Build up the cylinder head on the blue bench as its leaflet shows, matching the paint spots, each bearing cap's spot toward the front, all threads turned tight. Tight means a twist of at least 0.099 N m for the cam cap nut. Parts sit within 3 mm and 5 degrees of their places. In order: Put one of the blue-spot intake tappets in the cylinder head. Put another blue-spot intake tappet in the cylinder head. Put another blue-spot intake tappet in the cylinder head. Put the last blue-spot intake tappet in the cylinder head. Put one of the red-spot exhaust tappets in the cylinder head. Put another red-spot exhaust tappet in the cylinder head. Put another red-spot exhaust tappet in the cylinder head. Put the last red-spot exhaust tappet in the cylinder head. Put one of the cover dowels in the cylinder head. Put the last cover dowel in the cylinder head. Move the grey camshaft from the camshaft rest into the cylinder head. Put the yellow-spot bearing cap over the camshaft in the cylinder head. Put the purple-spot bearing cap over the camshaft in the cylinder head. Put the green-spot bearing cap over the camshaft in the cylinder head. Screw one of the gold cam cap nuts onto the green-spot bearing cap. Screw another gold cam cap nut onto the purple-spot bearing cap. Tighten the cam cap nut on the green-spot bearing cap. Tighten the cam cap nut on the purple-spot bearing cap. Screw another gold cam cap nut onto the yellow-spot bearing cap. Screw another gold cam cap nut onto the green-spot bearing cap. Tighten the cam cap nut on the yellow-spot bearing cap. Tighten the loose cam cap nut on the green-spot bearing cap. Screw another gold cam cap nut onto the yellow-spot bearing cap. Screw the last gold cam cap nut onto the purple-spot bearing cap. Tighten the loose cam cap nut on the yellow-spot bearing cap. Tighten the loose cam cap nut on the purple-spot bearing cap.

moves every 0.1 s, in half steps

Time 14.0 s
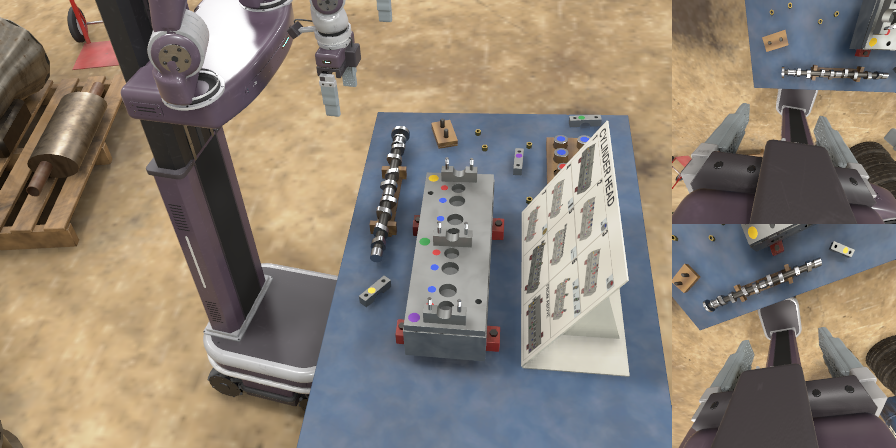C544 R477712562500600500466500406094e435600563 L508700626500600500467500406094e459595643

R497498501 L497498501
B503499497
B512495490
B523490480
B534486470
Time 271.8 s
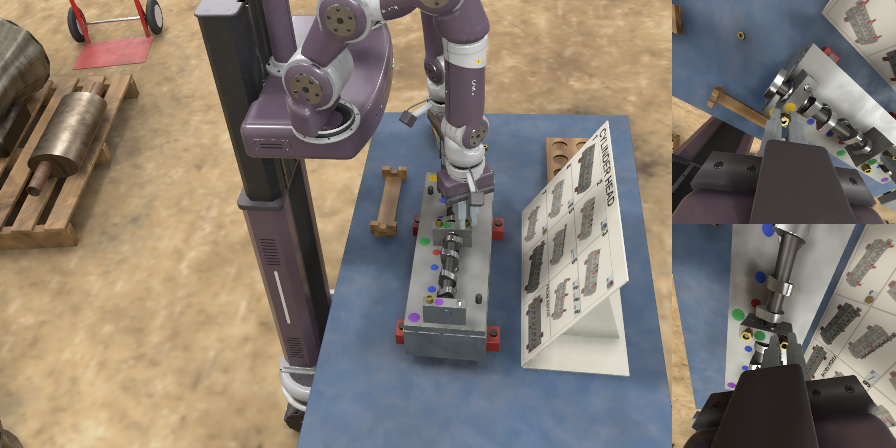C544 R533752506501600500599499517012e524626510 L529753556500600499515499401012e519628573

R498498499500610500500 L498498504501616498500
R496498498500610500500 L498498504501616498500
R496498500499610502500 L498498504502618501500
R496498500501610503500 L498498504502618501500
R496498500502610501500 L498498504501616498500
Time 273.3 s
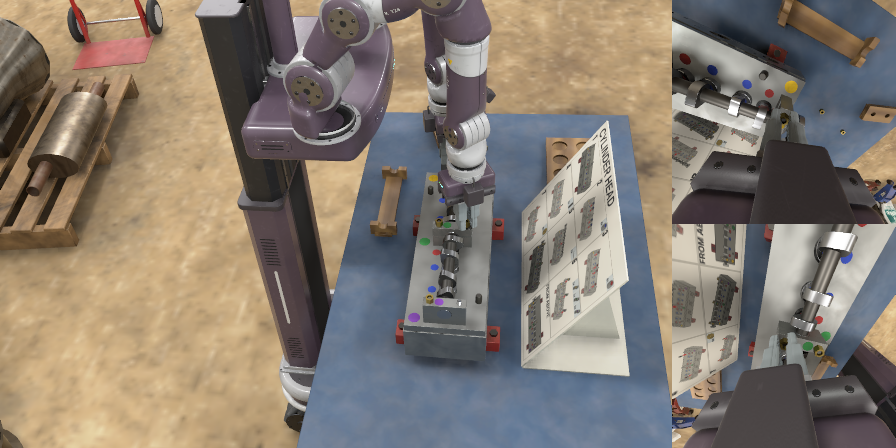C544 R533752506500600500401500483012e524626510 L529753556500600500503500600012e519628572

R495498504500564500500 L496498503500566500500
R495498504501542498500 L496498503500544500500
R495498504501524498510 L496498503500526500510
R495498504500512500500 L496498503500512500500
hold
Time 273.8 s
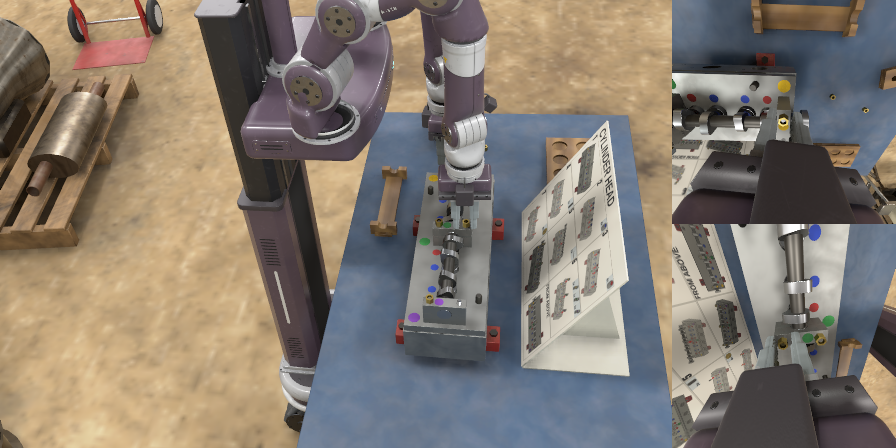C544 R532752506500600500401500513022e523626510 L529753556500600500533500594022e519628572

hold
R501500503500490500500 L499500502500492500500
R499498502500450500500 L499500502500450500500
R498498504500406500500 L499498502498406499500
R498498504500386500500 L498498504498386499500
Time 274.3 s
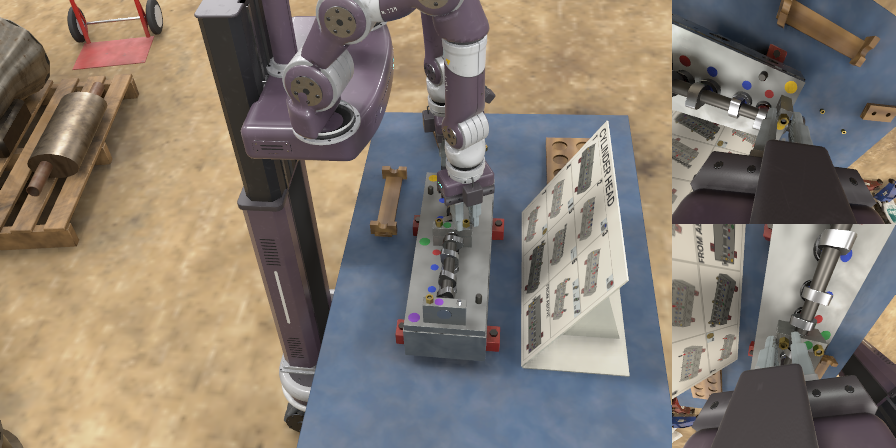C544 R532753506500600500406500465022e523626510 L529753556501600500485500599022e519628572

R498498504500384500500 L498498504500384500500
R499498502498384499500 L499498502500384500500
R497498501498384499500 L499498502500382500500
R498498504500384500500 L498500504500382500500
R496500503499384502500 L498500504500384500500
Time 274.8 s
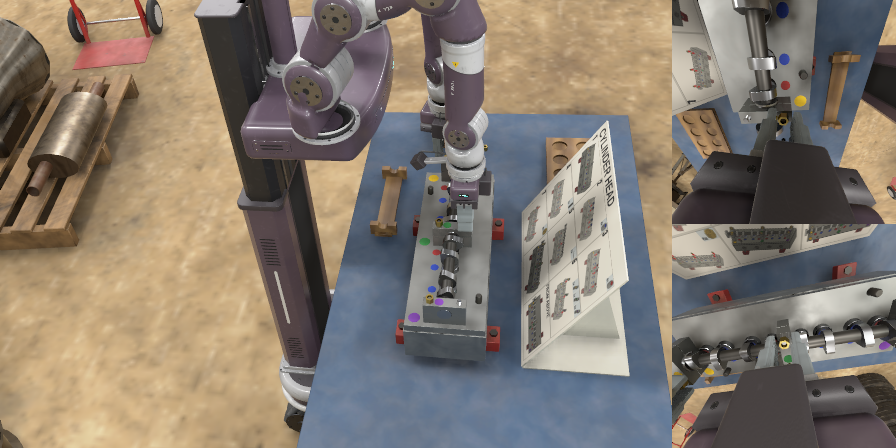C544 R532752506500600500492500400022e522626511 L529753556500600500404500529022e519628573

R496500503498384499500e514498494 L497498501498384499500e499500502
R499498502500386500500 L497498501498384499500
R499498502500386500500 L498498504500384500500
R499498502498384499500 L498498504500382500500
R499496502498384499500 L499498502498382499500
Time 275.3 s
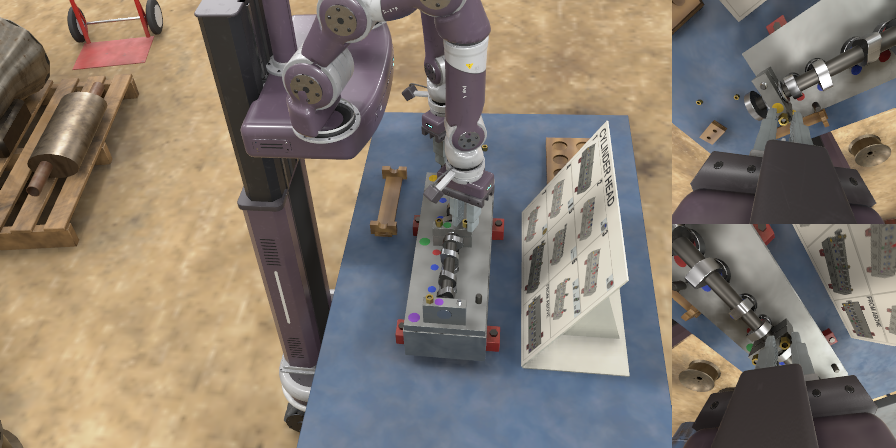C544 R532753506500600500586500450022e524626510 L529753556500600500432501426022e519628573

R499496502498386499500 L496498503498384499500
R498498504500386500500 L498498504499384502500
R499498502499384502500 L499498502499384502500
R499498502498384499500 L499500502500384500500
R499498502498386499500 L499500502498384499500
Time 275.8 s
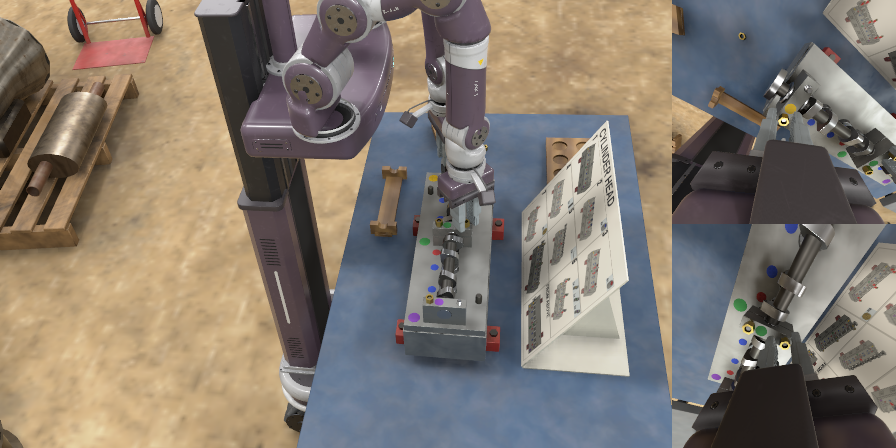C544 R532753506500600500583500556022e524626510 L529753556500600500536500407022e519628573

R496496503498386499500 L496498503498384499500
R498498504500384500500 L496498503500384500500
R499498502500384500500 L499498502500382500500
R499498502500388500500 L499498502500386500500
R499498502500402500500 L499498502498400499500
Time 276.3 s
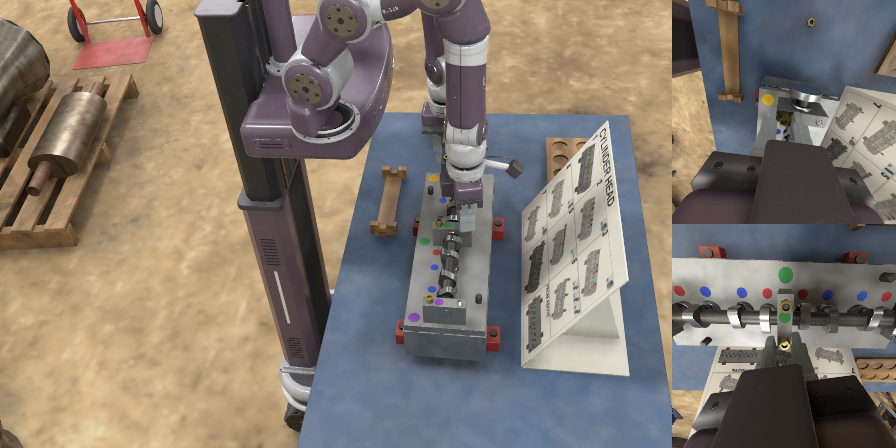C544 R532752506500600500489500599022e524626510 L529753556500600500599500490022e519628573

R498498504500422500484 L499498502498420499484
R498498504498456499500 L498498504500454500500
hold
hold
R498498504500500500500
hold
